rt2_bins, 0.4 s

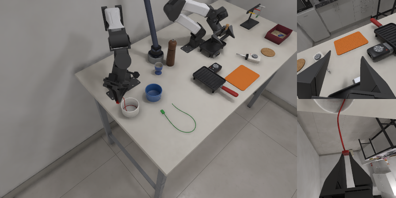R 224 -434 165, 32 -58 -75, 91 40 8, 14. L 265 328 138, 91 -21 -37, -36 -84 -42, 75. Camera 693 -687 835, -45 42 -79, 66 75 1

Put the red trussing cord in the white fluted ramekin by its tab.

0 129 165 90 144 140 123 242 128 128 128 128 128 128 0
